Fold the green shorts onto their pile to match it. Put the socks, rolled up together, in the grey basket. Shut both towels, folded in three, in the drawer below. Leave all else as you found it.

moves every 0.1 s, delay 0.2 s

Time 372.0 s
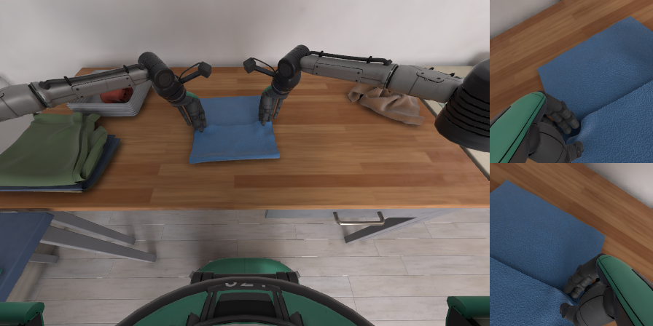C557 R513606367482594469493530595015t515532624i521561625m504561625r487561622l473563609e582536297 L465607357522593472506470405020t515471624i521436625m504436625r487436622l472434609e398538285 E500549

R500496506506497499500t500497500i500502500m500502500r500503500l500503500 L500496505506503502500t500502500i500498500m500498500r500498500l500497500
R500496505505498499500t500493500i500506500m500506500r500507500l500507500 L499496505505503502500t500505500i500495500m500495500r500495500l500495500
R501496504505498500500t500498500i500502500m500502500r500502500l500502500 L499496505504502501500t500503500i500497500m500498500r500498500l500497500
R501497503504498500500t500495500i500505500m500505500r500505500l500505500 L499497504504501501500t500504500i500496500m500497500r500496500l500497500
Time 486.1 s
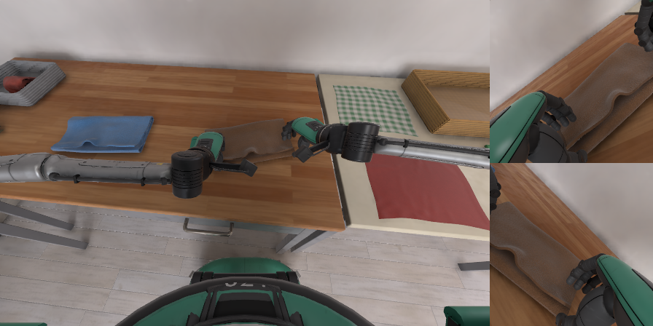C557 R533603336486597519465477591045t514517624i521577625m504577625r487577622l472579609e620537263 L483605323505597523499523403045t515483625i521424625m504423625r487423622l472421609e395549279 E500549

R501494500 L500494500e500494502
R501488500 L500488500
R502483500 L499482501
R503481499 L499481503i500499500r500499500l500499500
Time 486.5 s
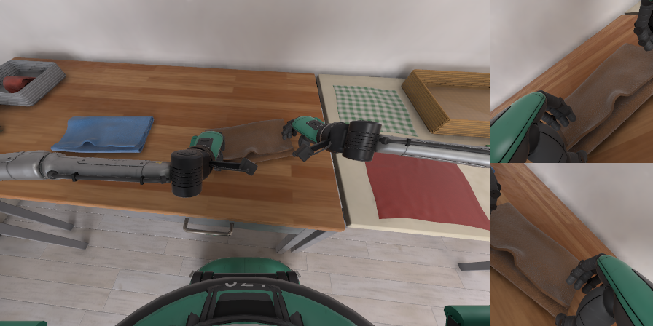C557 R533602336486597519464477591045t514517624i521577625m504577625r487577622l472579609e620537263 L483603323505597523499523403045t515483625i521423625m504423625r487423622l472421609e395549279 E500549

R505486499502502500500 L498484505
R507493499504504500500 L497490507499501500500t500501500i500499500m500499500r500499500l500498500
R508497499504505500500 L497493511499502500500r500499500
R509497500505505500500 L496494514500502500500t500502500i500499500m500498500r500499500
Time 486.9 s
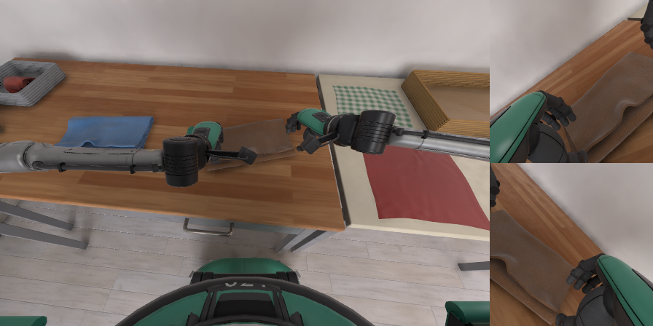C557 R535596336487597521466475591045t514517624i521577625m504577625r487577622l472579609e621535260 L482596324505597523499523403046t515483625i521423625m504423625r487422622l472420609e394545279 E500549

R509498501505505500500 L495495517500502500500t500501500m500499500r500499500
R510498501505505500500 L494495520500502500500t500501500i500498500m500499500r500498500l500499500
R512499502505506500500 L494495523500502500500t500501500i500499500r500499500e497491500
R512499502505506500500 L493496525499502500500i500499500m500499500r500499500l500498500
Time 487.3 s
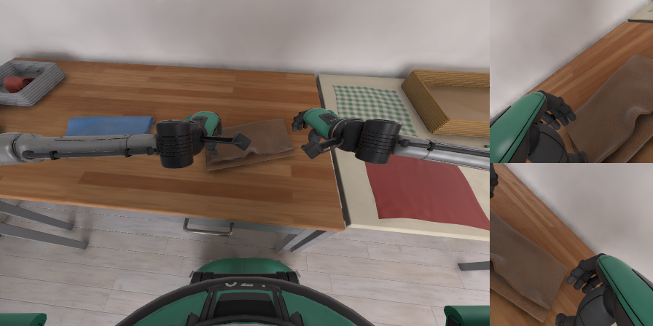C557 R539594336488595529473469591045t514517624i521577625m504577625r487577622l472579609e623536257 L480594331506597522496522403048t515485625i521422625m504421625r487421622l472419609e393543278 E500549

R513498503505505500500 L492497529499502500500t500501500i500499500r500499500
R514499503505505500500 L492497532500502499500t500502500m500499500
R515499503505505500500 L492497535500502499500i500499500m500499500r500499500
R516499504505505500500 L491497538500502500500i500499500m500498500r500499500l501499500e505495506
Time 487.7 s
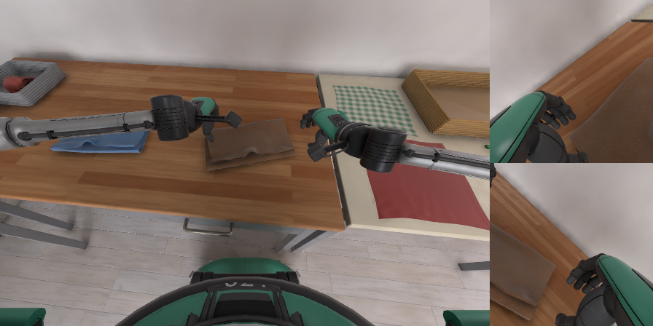C557 R545594338491592538482461590045t514517624i521577625m504577625r487577622l472579609e624536253 L477593344507598520492521402051t515486625i521420625m504420625r487420622l472417609e392540279 E500549

R517500505505505500500 L490498540500502500500i500499500r500499500e507494508
R517500505505505500500 L490498542t500501500i500498500r500498500e509497509
R517500505504505500500 L490498541501501500500i500499500r500499500e510498509
R515500504504504500500 L492499537501502500500e510498509
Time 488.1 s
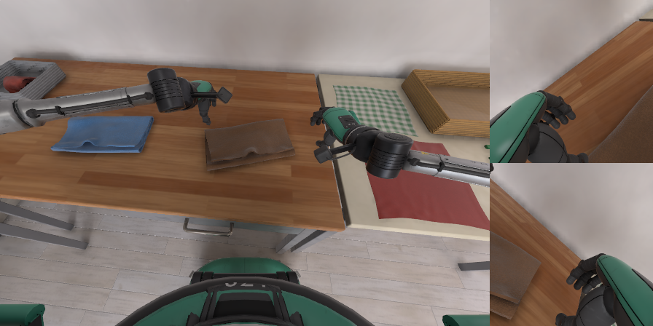C557 R552593340494589545489454588045t514517624i521577625m504577625r487577622l472579609e625536249 L473592361507598519490520403053t515487625i521419625m504419625r487419622l473416609e395538282 E500549

R511500503503503500500 L493500528
R508500502502502500500 L495500520500501500500
R504499502 L498499511
hold
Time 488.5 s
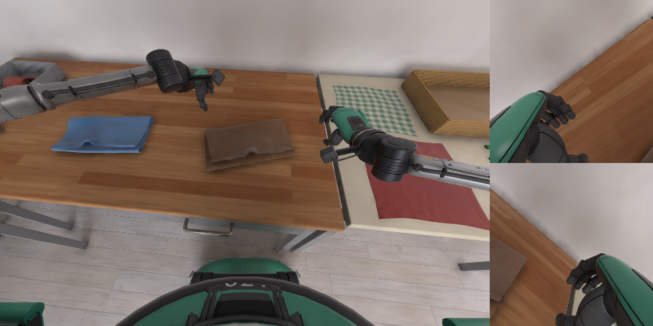C557 R557593342496587549493451587045t514517624i521577625m504577625r487577622l472579609e626536247 L470592373508598519488520403054t515488625i521419625m504419625r487418622l473416609e398538285 E500549

R500500500
hold
hold
hold
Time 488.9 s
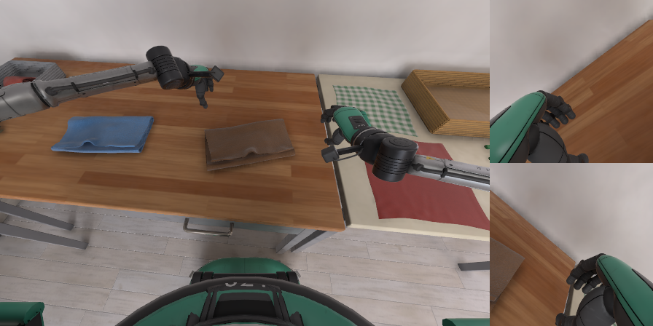C557 R558593342496587549493450587045t514517624i521577625m504577625r487577622l472579609e626536247 L470592375508598520487520403054t515488625i521419625m504419625r487418622l473416609e399538286 E500549

hold
L500500500
hold
L500500500
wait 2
B499501500
B497504499
B493508499
B488512498
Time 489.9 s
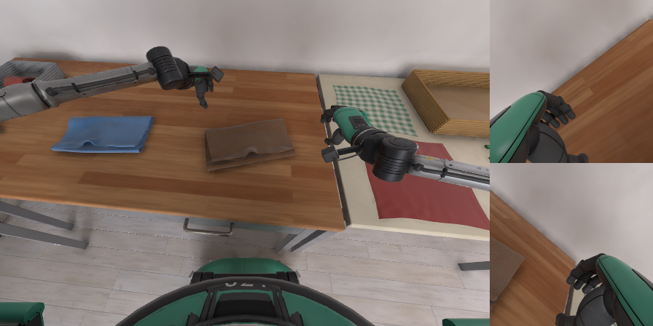C557 R558594342496587549493450587045t514517624i521577625m504577625r487577622l472579609e626536247 L470592375508598519487520403054t515488625i521419625m504419625r487418622l473416609e399538286 E500549

L498499498 B484516497
B481521497
B478525496
B475528495
